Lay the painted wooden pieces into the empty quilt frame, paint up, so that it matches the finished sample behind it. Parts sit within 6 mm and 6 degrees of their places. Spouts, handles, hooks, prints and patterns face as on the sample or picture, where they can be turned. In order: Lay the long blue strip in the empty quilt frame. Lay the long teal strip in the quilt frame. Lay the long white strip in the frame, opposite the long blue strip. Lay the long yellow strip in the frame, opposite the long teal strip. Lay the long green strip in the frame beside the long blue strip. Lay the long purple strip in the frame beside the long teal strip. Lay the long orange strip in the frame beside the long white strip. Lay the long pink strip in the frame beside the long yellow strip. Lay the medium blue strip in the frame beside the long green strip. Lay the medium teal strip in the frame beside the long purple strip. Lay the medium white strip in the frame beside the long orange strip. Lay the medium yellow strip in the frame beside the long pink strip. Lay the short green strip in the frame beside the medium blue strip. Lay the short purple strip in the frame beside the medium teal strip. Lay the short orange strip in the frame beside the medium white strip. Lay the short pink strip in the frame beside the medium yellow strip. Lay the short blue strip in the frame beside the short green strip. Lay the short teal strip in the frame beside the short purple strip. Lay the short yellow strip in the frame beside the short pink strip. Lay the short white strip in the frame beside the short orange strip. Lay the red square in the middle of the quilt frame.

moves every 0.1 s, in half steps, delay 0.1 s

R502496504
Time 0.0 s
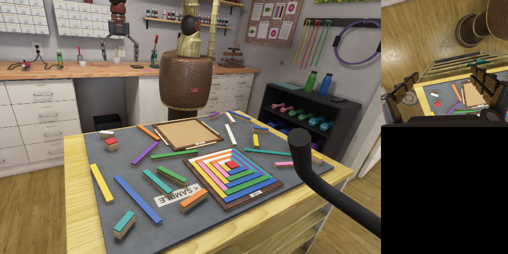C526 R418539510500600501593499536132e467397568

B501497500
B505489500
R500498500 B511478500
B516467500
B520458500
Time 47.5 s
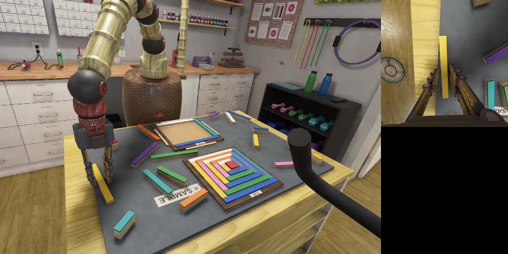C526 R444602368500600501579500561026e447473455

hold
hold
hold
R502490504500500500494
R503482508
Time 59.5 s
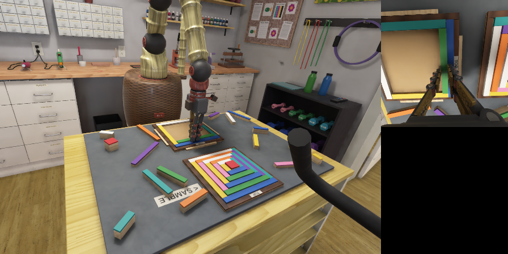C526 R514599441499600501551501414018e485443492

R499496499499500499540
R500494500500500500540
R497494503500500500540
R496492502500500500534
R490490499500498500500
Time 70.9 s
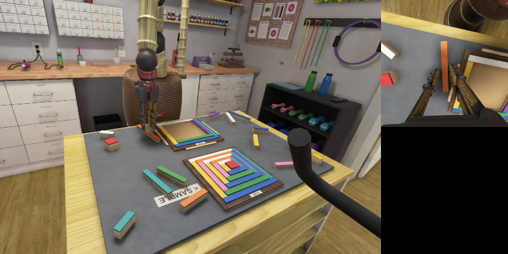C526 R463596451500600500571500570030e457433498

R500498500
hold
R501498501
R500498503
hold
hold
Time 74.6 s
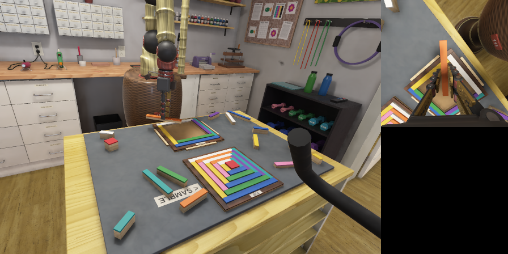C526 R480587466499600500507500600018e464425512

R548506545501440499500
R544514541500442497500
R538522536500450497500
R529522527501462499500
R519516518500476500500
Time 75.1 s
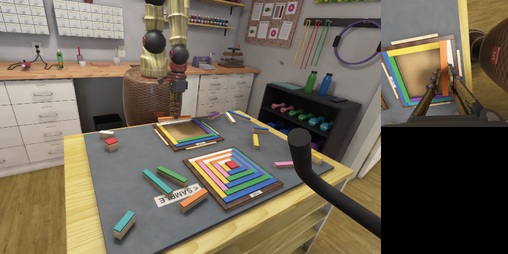C526 R492591477499600500457499590018e471426515

R509510511500486500500
hold
hold
hold
hold
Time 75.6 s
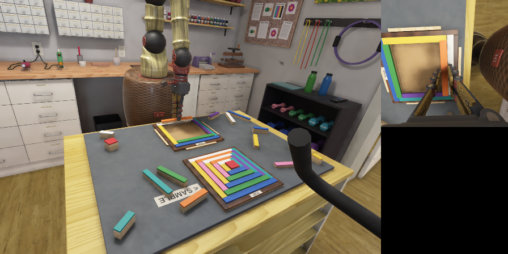C526 R494593478499600500449499586018e474427514

hold
hold
R496498502
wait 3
R500506503
R503514503
R503512503
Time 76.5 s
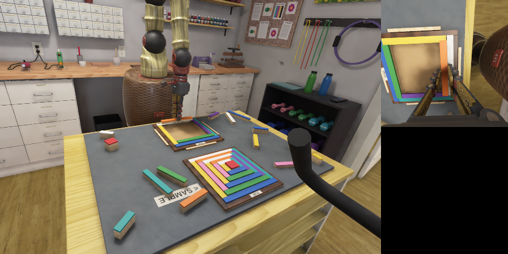C526 R494594479499600500449499586018e474428513

R503502503
R500502503500500497500
R497508503
R494512503
R493512504
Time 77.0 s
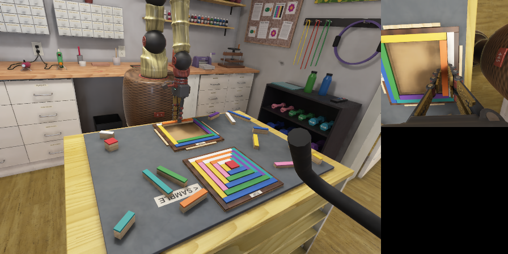C526 R495597479500600500449500586018e476430511

R493506504
R494502503
R497498503500500500500
R497498503
hold
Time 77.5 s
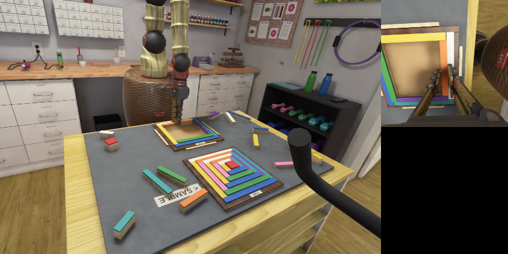C526 R494599479500600500449500586018e476431510

hold
R496498502500500500517
R496496502
hold
R499496501
hold
R500494500
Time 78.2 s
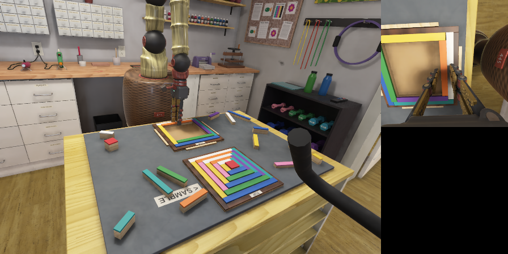C526 R494599480500600500449500586034e476431510

R500490500
R503484497
R515476490
R532470481500502500500
R557472466500506500500
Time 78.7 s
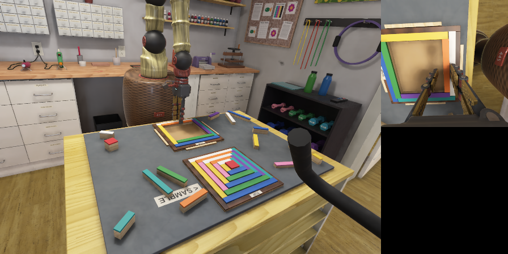C526 R497596478500600500449500586035e476429512

R576480454500506500500
R593490442501508499500
R601496436501508499500
R606496434500508500500
R607496436499508499500
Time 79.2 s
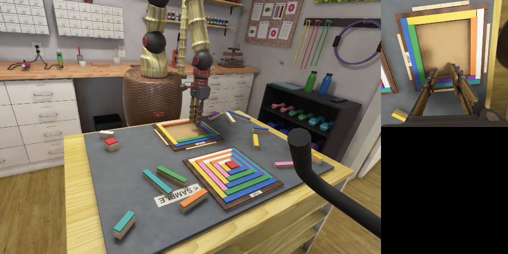C526 R520593464499600501455499589035e486432508

R607496436498510496500
R607496436500510497500
R606494434499508499500
R607496433499508499500
R606496434497508497500
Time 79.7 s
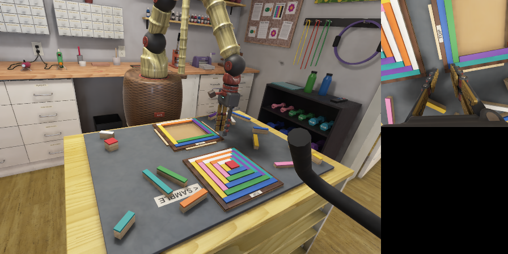C526 R549593446499600501463499593035e501443499

R606496434498508496500
R606496434500510497500
R607496436499510499500
R607498436499508499500
R604498436497508497500
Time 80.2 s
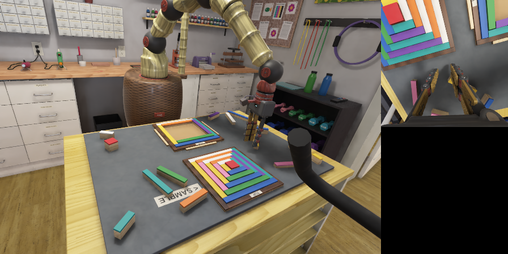C526 R578593429498600501470498596035e516460490

R596502439497508497500
R586504446497508497500
R575506452500506497500
R567508458500506497500
R549510469
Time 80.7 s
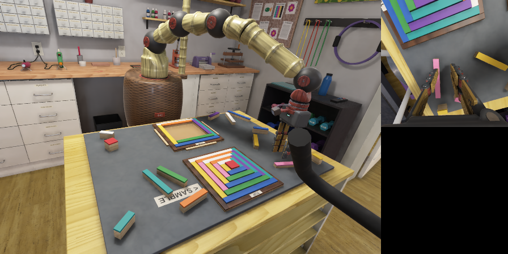C526 R603595414499600502477498597035e529486482

R528508482497502497500
R510500493
hold
hold
hold
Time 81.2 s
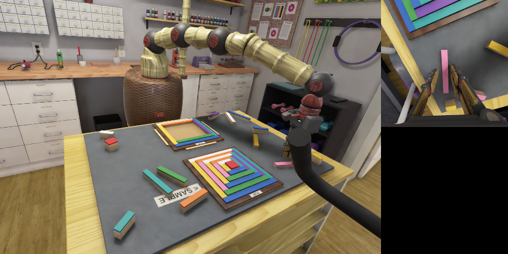C526 R609597410499600501478499598035e533503479

hold
hold
hold
R490494507
R489494509
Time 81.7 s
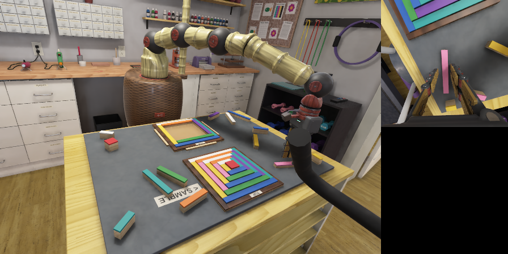C526 R609597410500600500478499598035e533503479

hold
hold
hold
R496510504
R496522504
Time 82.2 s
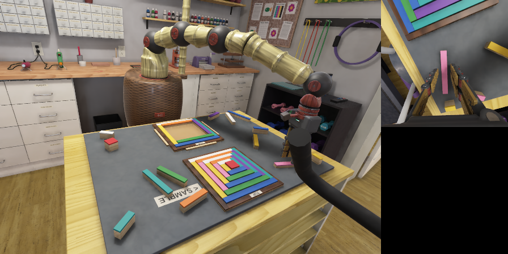C526 R609597410500600500478499598035e532501479

R494522503
R496508502
hold
hold
hold
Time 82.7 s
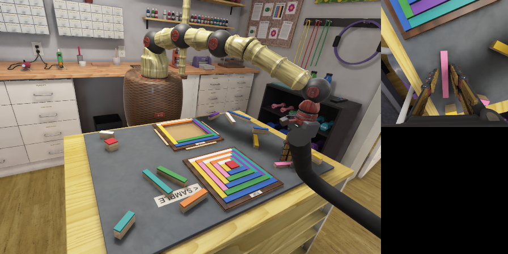C526 R609601410500600501478499598035e533505479

hold
R493498504500500500478
hold
hold
hold
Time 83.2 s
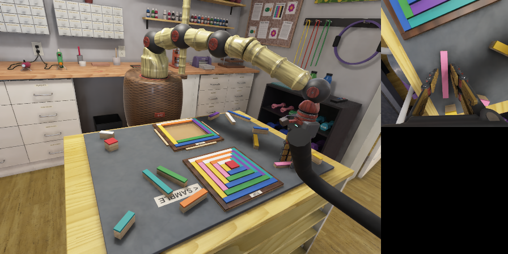C526 R609602410499600501478499598035e533505479

hold
hold
hold
hold
hold
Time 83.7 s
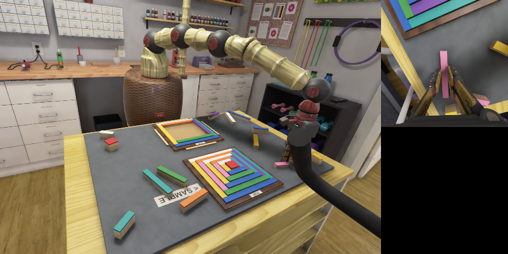C526 R609602410499600501478499598018e533505479

R495494506500500500494
hold
R492488506499502499500
R486480506
R472464512500506500500
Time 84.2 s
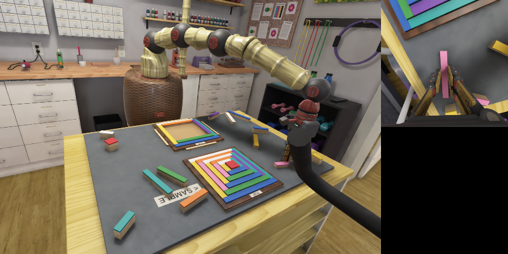C526 R609601410500600500479500598018e533504479

R453458521501512499500
R430460528501520499500
R413472534500524500500
R398484539500528500500
R385490543501534501500
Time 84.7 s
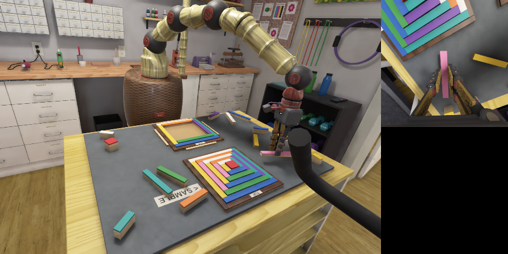C526 R593593416501600500494501600018e525479482

R373494548503538500500
R369496549503538500500
R369496549501538501500
R370496548501538501500
R370496548500538500500
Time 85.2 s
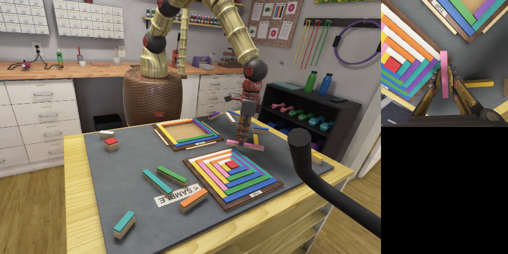C526 R560593428502600499528500596018e508455489

R370496548500538500500
R370496548501538501500
R370496548501538501500
R370496548501538501500
R371496549501536501500
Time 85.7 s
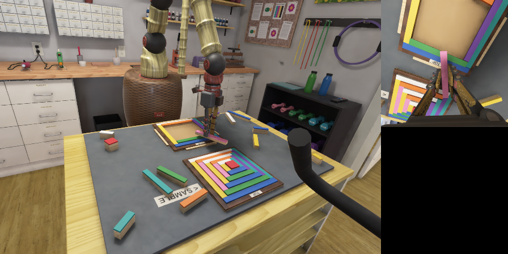C526 R526592441503600498559500580018e490441496

R373496548500536500500
R374498546499538501500
R385500540500534503500
R405500534500528503500
R431500523501520501500
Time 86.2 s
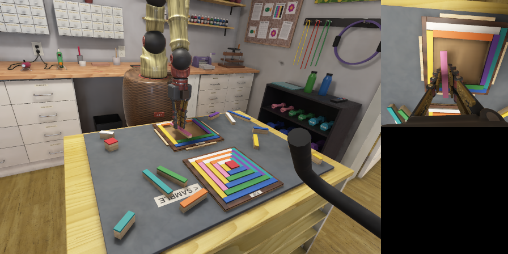C526 R495592453503600497582499558018e473432503

R459500514501512501500
R479500505
hold
hold
R499496501
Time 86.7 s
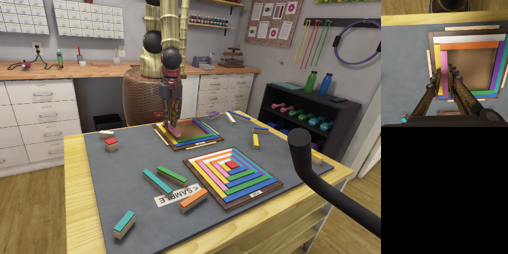C526 R487593455502600498586500551018e469431504

hold
hold
hold
R501496499
hold
hold
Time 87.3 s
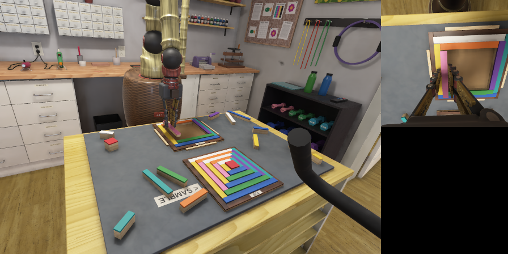C526 R487593455502600497586500551018e469431504

R497498500
hold
hold
R499506501
R499516504500502500500
R496514507
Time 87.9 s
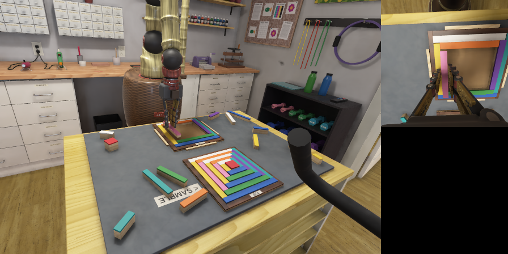C526 R487594455502600498586500551018e469431504

R495504509
R495500506501500501500
R496504502504500504500
R497512497507500504500
R496518496
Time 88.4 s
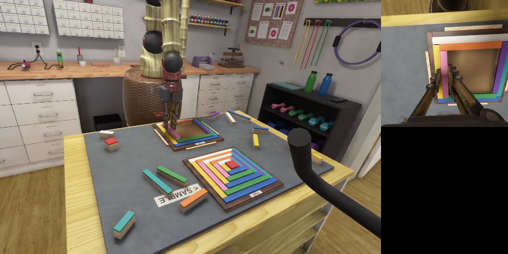C526 R487597456500600500586500550018e470433502

R496514496
R496504499
hold
R496498502
hold
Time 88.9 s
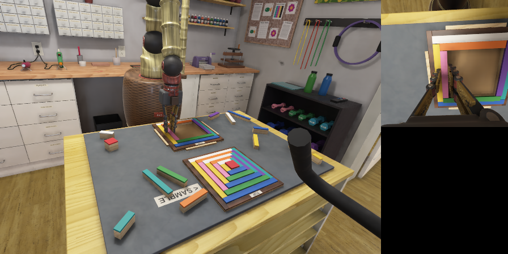C526 R486599455500600501586500550018e471436498

hold
R497496500500500500540
R497496500500500500540
R499496501500500500540
R499496501500500500540
R499496501500500500540
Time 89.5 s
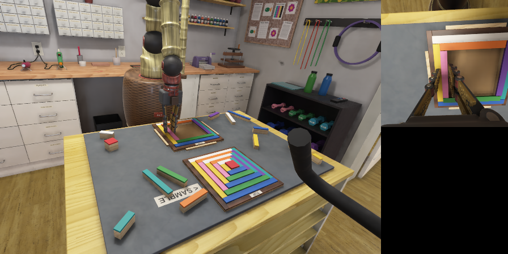C526 R487599455500600501586500550026e471436498

R499494501500500500535
R499492501
R503490506
R513484515500498500500
R531480526
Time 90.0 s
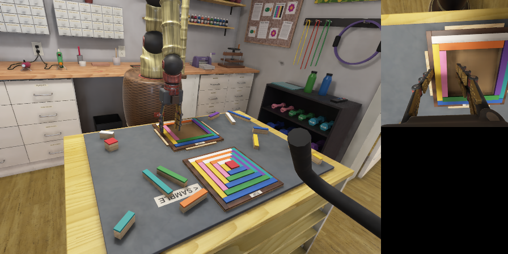C526 R487598456500600501586500550065e471435499

R554482542499496499500
R572488554499492499500
R588494567500490500500
R598496573500490500500
R603498577501492499500
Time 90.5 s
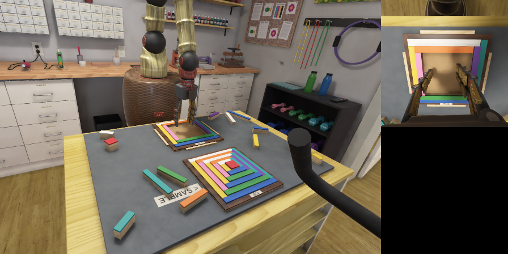C526 R505595469499600500583501556065e479432507

R603498577503492497500
R601498576503490497500
R601498576503490497500
R603496577500490497500
R604496579500490497500
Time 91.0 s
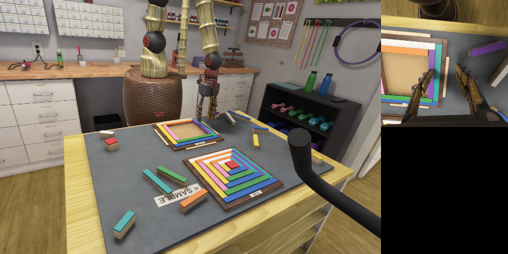C526 R532595488498600500578501562065e493433518

R604496579503492497500
R604496576503492497500
R603498575503490497500
R601498576503490497500
R600496575503492497500
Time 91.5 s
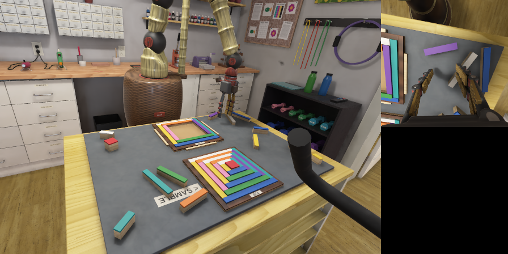C526 R559596508498600499573502569065e508436529

R594496572501492499500
R581496563501492499500
R565496548501494496500
R541496530501496496500
R522496518
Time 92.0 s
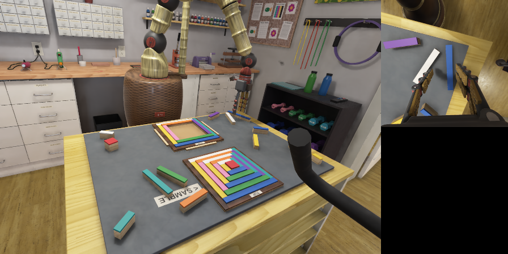C526 R581596524499600499568501573065e519441538

R509496508501498499500
hold
hold
hold
R496510502500500500460
R497520503500502500460
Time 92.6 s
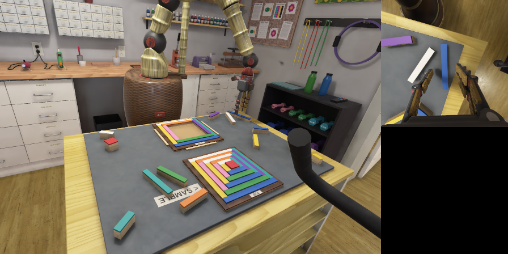C526 R583596525500600500567500574065e521442539

R497520503500502500460
R499508501499500499500
R497502500
R496498502500500500460
R497496500500500500460
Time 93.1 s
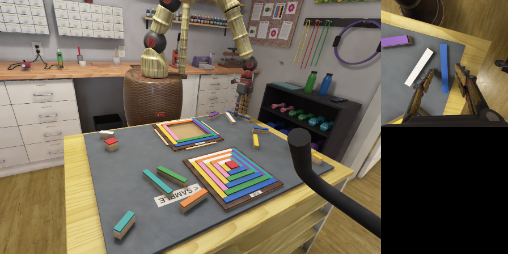C526 R583600526500600500568501573057e523444539

R499496501500500500464
hold
hold
hold
hold
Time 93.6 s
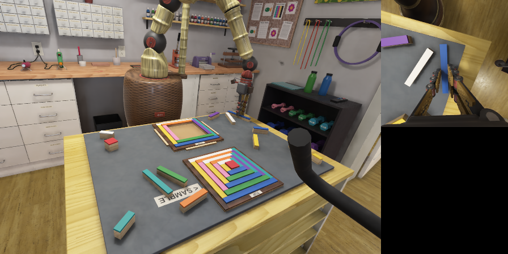C526 R583600526499600500568501573018e523444539

R497486500
R496472499
R491450495499496499500
R483434486500492500500
R468440467500484500500
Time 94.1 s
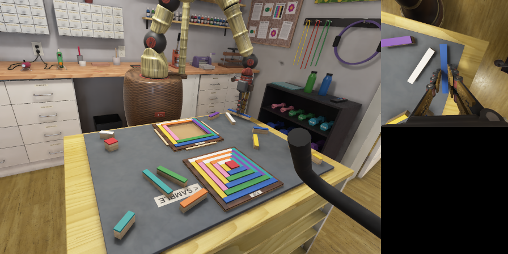C526 R582595525500600499567501574018e520441539

R452460449500476500500
R433482429500466500500
R422492413499460499500
R415498406497456500500
R412496404497454500500
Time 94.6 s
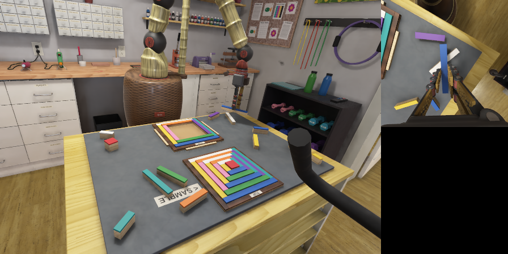C526 R569586510501600500547499588018e508433532

R411496402497452500500
R409496401497452500500
R411496402497454500500
R411496402497454500500
R411498402497452500500
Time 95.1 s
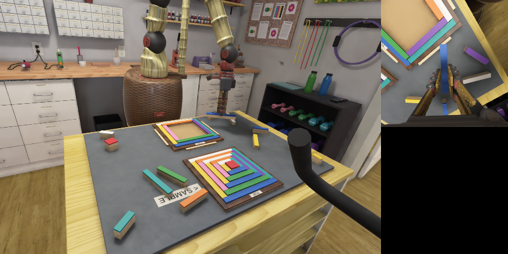C526 R547586484503600501506499600018e496431520

R412498401497452500500
R412504404497454500500
R415512406497456500500
R427520420499462501500
R444522437499470501500
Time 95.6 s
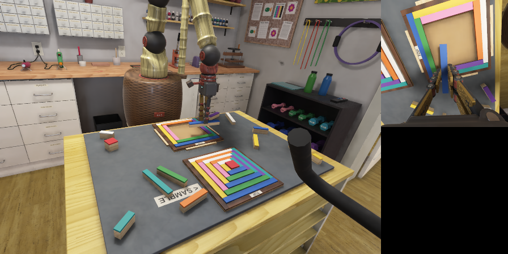C526 R524588459504600502464499593018e485432507

R462518459496480502500
R477508478497488500500
R488502492
hold
hold
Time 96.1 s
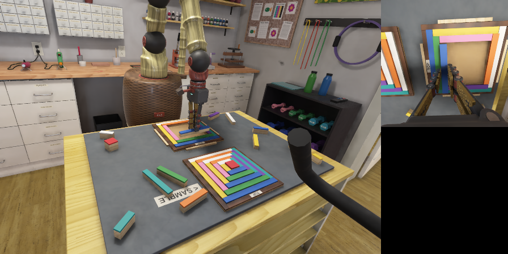C526 R515592448504600502449500586018e482436500

hold
R499506501499500501500
R497514500
R494514500
R491504497
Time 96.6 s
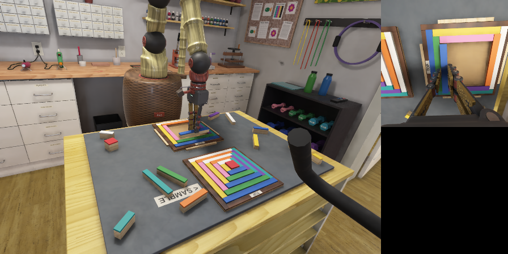C526 R515594448503600502449500586018e483437499

R494502500497500503500
R499504501496500507500
R504512501
R506516497
R501514499
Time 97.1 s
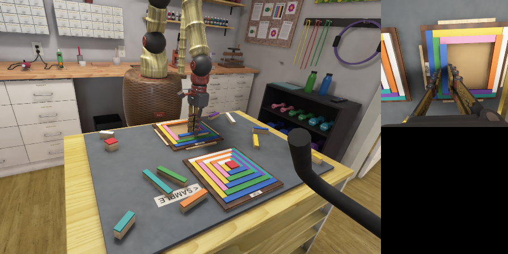C526 R515596448499600500449500586018e485439498

R500504497499500499500
hold
hold
R497498500500500500517
R499496501
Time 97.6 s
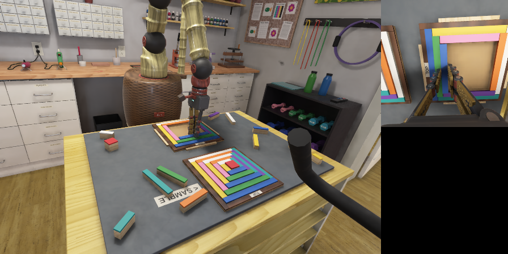C526 R516598448500600500449500586018e486440496

hold
hold
R497494500
hold
R497490500
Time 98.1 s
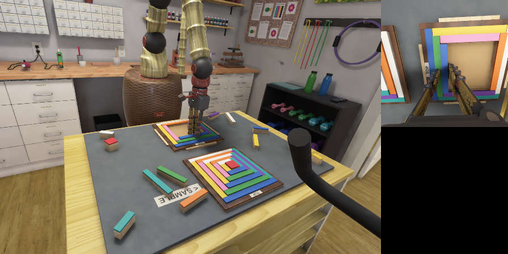C526 R516598447499600500449500586031e486440497

R496486496500504500500
R489478479500512500500
R480474460500520500500
R470476433500532500500
R462484412500542500500
